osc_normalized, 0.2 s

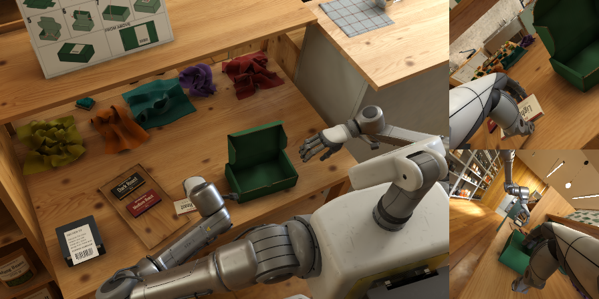R 517 -141 96, -2 50 -87, -4 87 50, 79, tips 11 3 134, 25 98 135, 7 99 136, -12 99 131. L 459 291 97, 0 1 -100, -100 -4 0, 51, tips 13 -17 134, 25 -85 135, 6 -85 135, -11 -85 132. Base. Camera -277 500 1433, 55 -21 -81, -29 -95 5

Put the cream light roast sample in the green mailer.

[0.000, 0.000, 0.000, 0.000, 0.000, 0.000, -0.53, 0.000, 0.000, 0.000, 0.000, 0.000, 0.000, 0.000, 0.000, 0.000, 0.000, 0.000, 0.000, -0.006, -0.240, 0.073, 0.001, 0.002, -0.212, 0.30, 0.000, 0.000, 0.000, 0.000, 0.000, 0.000, 0.000, 0.000, 0.000, 0.000, 0.000, 0.000, 0.000, 0.000, 0.000]
